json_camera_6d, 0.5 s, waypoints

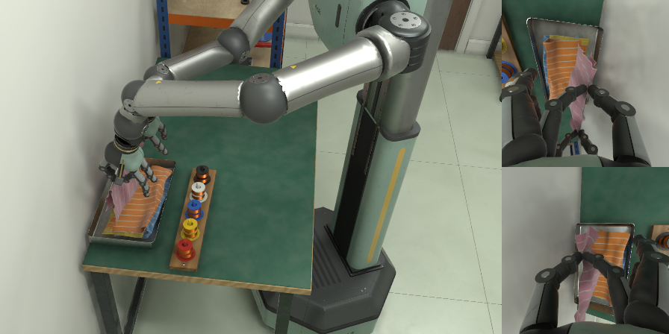R -314 -81 1616, -31 36 88, 94 21 25, 0, tips 0 -13 147, 23 77 145, 0 2 147, -23 86 142. L -335 28 1507, -29 55 78, -95 -25 -18, 0, tips 0 13 146, 23 -77 145, 0 -5 148, -23 -87 142. Base. Camera 1294, 4 -70 -71
{"right": {"position": [-0.314, -0.081, 1.616], "rotation": [0.098, -0.907, 0.409, 0.945, 0.214, 0.249], "gripper": 0.000, "thumb": [0.000, -0.013, 0.147], "index": [0.023, 0.077, 0.145], "middle": [0.000, 0.002, 0.147], "ring": [-0.023, 0.086, 0.142]}, "left": {"position": [-0.335, 0.028, 1.507], "rotation": [-0.101, 0.798, -0.594, -0.951, -0.254, -0.179], "gripper": 0.000, "thumb": [0.000, 0.013, 0.146], "index": [0.023, -0.077, 0.145], "middle": [0.000, -0.005, 0.148], "ring": [-0.023, -0.087, 0.142]}, "base": [0.000, 0.000, 0.000]}

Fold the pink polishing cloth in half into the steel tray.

{"right": {"position": [-0.314, -0.081, 1.616], "rotation": [0.100, -0.904, 0.416, 0.944, 0.218, 0.247], "gripper": 0.000, "thumb": [0.000, -0.002, 0.142], "index": [0.023, 0.078, 0.145], "middle": [0.000, -0.010, 0.141], "ring": [-0.023, 0.088, 0.140]}, "left": {"position": [-0.335, 0.028, 1.507], "rotation": [-0.101, 0.797, -0.596, -0.946, -0.262, -0.190], "gripper": 0.000, "thumb": [0.000, 0.002, 0.142], "index": [0.023, -0.078, 0.145], "middle": [0.000, 0.010, 0.141], "ring": [-0.023, -0.088, 0.141]}, "base": [0.000, 0.000, 0.001]}
